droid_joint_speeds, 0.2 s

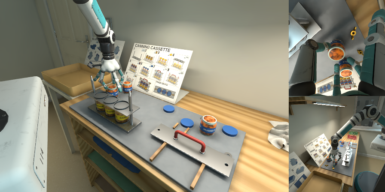R joints -53 52 81 0 47 33, 438 501 909, 0 0 -100, 94 35 0, 63, tips 0 -40 146, 111 -36 131, 23 32 146, -23 32 146, -112 -37 129. Torso joints 753. Base. Camera 227 -247 1252, 43 76 -48, 87 -49 -1

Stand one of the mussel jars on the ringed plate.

[0.00, 0.08, -0.02, 0.00, -0.06, 0.00, 0.60, 0.000, 0.000, 0.000, 0.000, 0.000, 0.000, 0.000, 0.000, 0.000, 0.000, 0.000, 0.000, 0.000, 0.000, 0.000, 0.000, 0.000, 0.000, 0.00]
